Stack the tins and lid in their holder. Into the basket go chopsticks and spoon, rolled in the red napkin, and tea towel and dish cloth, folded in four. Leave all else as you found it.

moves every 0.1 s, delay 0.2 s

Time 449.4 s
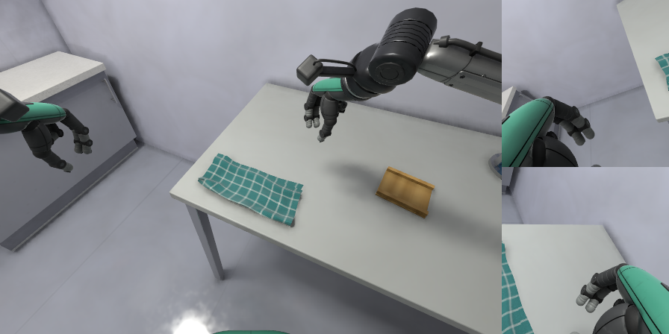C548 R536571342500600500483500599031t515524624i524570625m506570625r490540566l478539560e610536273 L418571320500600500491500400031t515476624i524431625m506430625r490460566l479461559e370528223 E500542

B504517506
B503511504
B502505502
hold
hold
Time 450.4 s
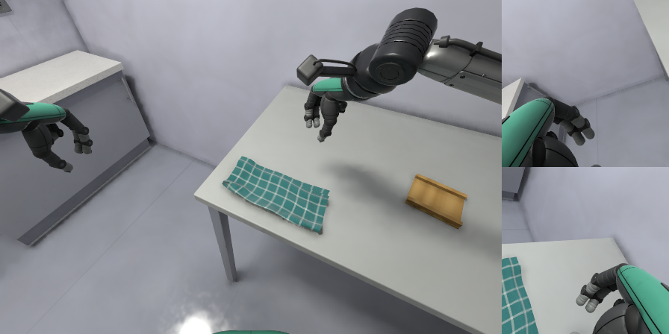C548 R536571342500600500483500599031t515524624i524570625m506570625r490540566l478539560e612536272 L418571320500600500491500400031t515476624i524431625m506430625r490460566l479461559e371528223 E500542

R498501499500497500500t500499500i500501500m500501500
R495503498500494500500t500493500i500507500m500507500
R492506498500490500500t500488500i500512500m500513500
R491509498500488500500t500487500i500512500m500513500
R490511497500486500500
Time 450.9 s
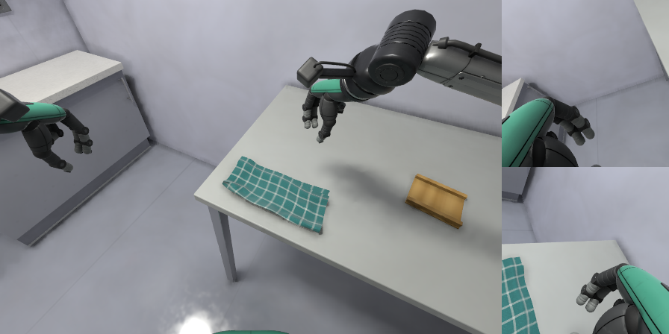C548 R535572341500600500477500597039t515520624i524574625m506574625r490540566l478539560e612537272 L418571320500600500491500400031t515476624i524431625m506430625r490460566l479461559e371528223 E500542

R490512497500486500500
R490513497500486501500
R489514497500486501500
R489515497500485500500
R489516497500485500500
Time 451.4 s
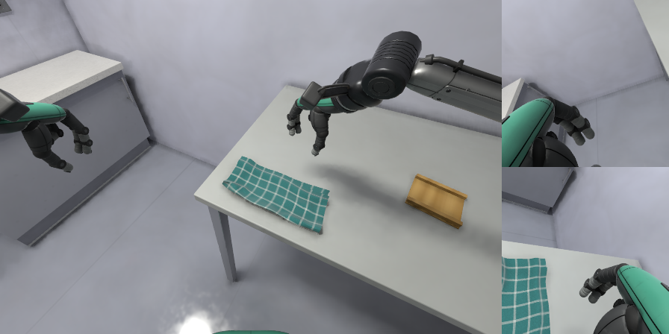C548 R529579340500600500453500588060t515509624i524584625m506584625r490540566l478539560e611540272 L418571320500600500491500400031t515476624i524431625m506430625r490460566l479461559e371528223 E500542

R490517497500486501500
R490518498500486501500
R490519497500485500500
R490520497500485500500
R490523498500486500500e495506504
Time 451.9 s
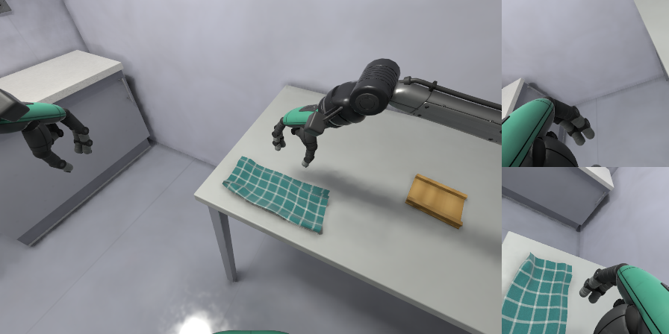C548 R523588339500600500431500572060t515509624i524584625m506584625r490540566l478539560e609544274 L418571320500600500491500400031t515476624i524431625m506430625r490460566l479461559e371528223 E500542

R491527498501487500500
R492529498501488500500
R493529498500489501500
R494523500500492501500
R497517500500495500500
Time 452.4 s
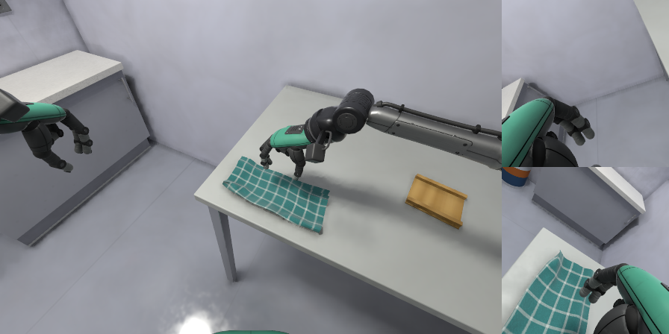C548 R519602337500600500415500553060t515509624i524584625m506584625r490540566l478539560e606549276 L418571320500600500491500400031t515476624i524431625m506430625r490460566l479461559e371528223 E500542

R499509499500497500500
hold
hold
hold
hold
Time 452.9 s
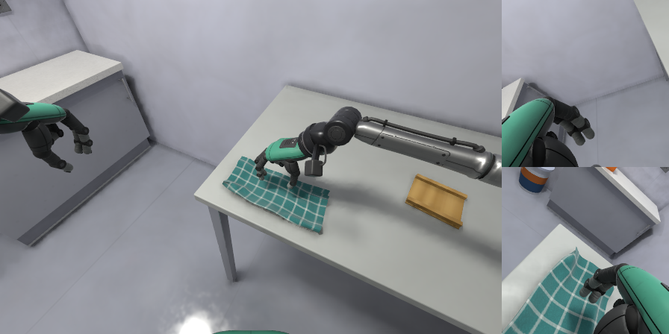C548 R517608337500600500411500546060t515509624i524584625m506584625r490540566l478539560e605551276 L418571320500600500491500400031t515476624i524431625m506430625r490460566l479461559e371528223 E500542

hold
R499499500
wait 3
R500502500
R500506499
R501510498
R501512498
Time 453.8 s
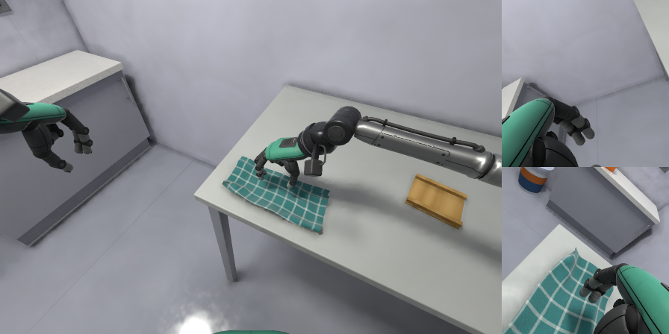C548 R517609337500600500411500547060t515509624i524584625m506584625r490540566l478539560e604552276 L418571320500600500491500400031t515476624i524431625m506430625r490460566l479461559e371528223 E500542

R501513498
R500513498
R500511499
R500510499
R500507499
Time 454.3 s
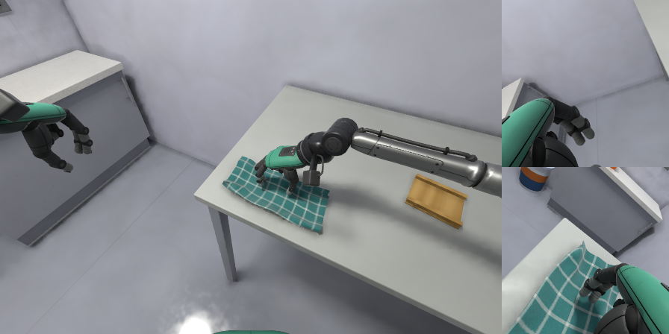C548 R517615336500600500411500547060t515509624i524584625m506584625r490540566l478539560e604554275 L418571320500600500491500400031t515476624i524431625m506430625r490460566l479461559e371528223 E500542

R500505499
hold
hold
Rt500504500i500497500m500497500
Rt500509500i500492500m500492500
